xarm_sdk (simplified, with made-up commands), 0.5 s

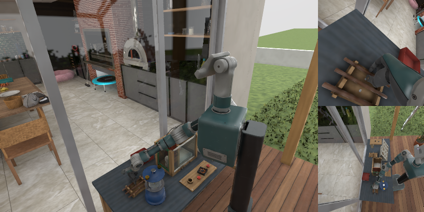R 571 92 783, -25 6 -97, 94 -25 -25, 2, tips 15 37 124, 15 63 125, 6 45 64, -10 42 57, -22 41 52. Base. Camera -125 744 1803, 51 -75 -43, -84 -55 -5
arm.set_servo_cartesian([571.2, 91.9, 783.1, -165.3, 0.1, 75.3])
arm.set_gripper_position(21)
arm.move_thumb(15.3, 36.7, 124.0)
arm.move_index(15.4, 63.1, 125.2)
arm.move_middle(6.3, 45.0, 64.3)
arm.move_ring(-9.8, 42.1, 57.3)
arm.move_little(-21.9, 41.4, 52.3)
base.move(0.0, 0.0, 0.0)

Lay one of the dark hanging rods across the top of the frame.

arm.set_servo_cartesian([570.6, 91.3, 784.8, -165.1, 0.1, 75.2])
arm.set_gripper_position(0)
arm.move_thumb(15.3, 42.4, 122.0)
arm.move_index(16.3, 56.4, 123.4)
arm.move_middle(6.2, 45.0, 64.2)
arm.move_ring(-9.8, 42.2, 57.1)
arm.move_little(-21.3, 40.6, 53.1)
